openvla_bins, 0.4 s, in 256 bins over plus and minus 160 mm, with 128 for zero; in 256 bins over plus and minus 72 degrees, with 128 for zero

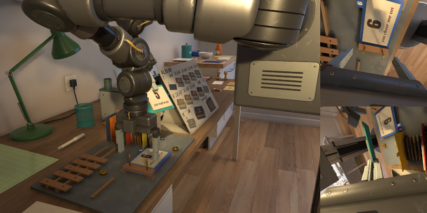R -24 -64 898, 48 85 -20, -64 50 59, 5. L -66 134 749, 2 96 29, 89 12 -44, 110. Base. Camera 422, -2 -96 -29

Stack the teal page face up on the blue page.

135 132 106 110 141 109 0 125 61 106 128 143 133 255 128 128 128
